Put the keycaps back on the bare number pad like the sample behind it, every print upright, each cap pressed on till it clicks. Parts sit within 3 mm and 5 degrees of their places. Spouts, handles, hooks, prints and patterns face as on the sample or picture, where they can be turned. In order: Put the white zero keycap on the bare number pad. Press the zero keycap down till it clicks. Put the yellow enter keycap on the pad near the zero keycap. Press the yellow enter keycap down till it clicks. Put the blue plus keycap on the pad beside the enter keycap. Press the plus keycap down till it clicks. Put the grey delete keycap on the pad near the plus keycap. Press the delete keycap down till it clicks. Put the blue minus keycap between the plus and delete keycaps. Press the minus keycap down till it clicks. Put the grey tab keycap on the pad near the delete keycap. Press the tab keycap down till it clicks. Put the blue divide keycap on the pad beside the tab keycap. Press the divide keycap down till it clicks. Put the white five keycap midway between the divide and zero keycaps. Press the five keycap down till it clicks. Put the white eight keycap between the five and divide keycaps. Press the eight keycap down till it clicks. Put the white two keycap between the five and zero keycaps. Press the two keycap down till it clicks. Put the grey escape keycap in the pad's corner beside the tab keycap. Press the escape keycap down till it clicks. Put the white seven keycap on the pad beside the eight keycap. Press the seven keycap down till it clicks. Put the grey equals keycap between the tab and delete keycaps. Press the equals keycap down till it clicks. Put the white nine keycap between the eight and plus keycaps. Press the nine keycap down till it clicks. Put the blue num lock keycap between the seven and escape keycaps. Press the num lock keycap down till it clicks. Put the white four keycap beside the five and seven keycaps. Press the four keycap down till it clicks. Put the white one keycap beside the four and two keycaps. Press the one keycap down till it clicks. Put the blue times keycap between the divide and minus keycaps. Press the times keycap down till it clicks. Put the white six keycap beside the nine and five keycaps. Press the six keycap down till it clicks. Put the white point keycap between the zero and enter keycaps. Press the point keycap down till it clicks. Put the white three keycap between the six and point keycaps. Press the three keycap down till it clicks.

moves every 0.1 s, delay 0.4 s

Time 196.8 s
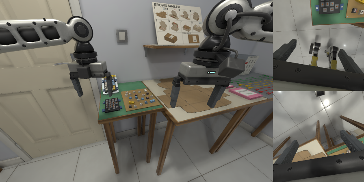C530 R540548307500600500400500498110e603506274 L455551327500600500600500502110e401507280

hold
B502500504
B506500515
B511500529
R499500501 B516501543
L499500500 B520501555
B523501563
R499500500 L499500500 B525502568
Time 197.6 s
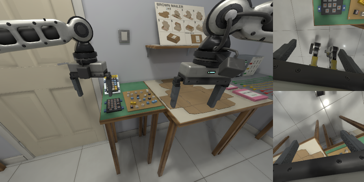C530 R540548307500600500400500498110e604506272 L455551327500600500600500502110e401507281

B527502571
B526502571
B524501566
B522501559
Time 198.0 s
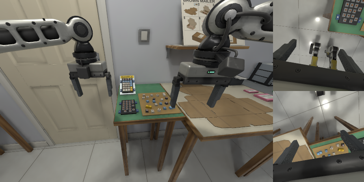C530 R540548307500600500400500498110e604506270 L455551327500600500600500502110e402507281

B518501549
B514501537
R501500499 B508500523
L501500500 B503500509
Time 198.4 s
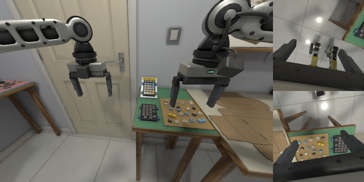C530 R540548307500600500400500498110e604506270 L455551327500600500600500502110e402507281

L502500500
hold
L500500500
hold
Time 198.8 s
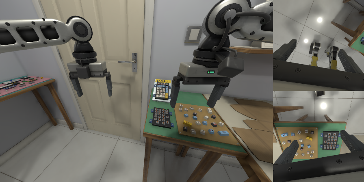C530 R540548307500600500400500498110e603506273 L455551327500600500600500502110e401507280

hold
R502502506500502500460
R504504515500504500460
R507507528500507500460
R511509539500510500460
R512510543500511500460
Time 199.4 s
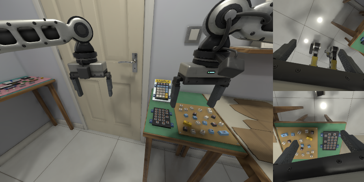C530 R540548307500600500400500498110e603506274 L455551327500600500600500502110e401507280

R512510541500511500500e489503512
R509508531501508500500
R505504519501505500500
R502501509
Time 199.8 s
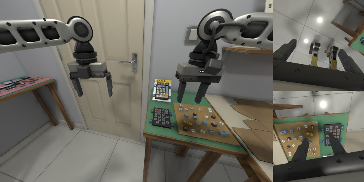C530 R543551319500600500400500509037e601508277 L455551327500600500600500502110e401507280

hold
hold
hold
R500500500
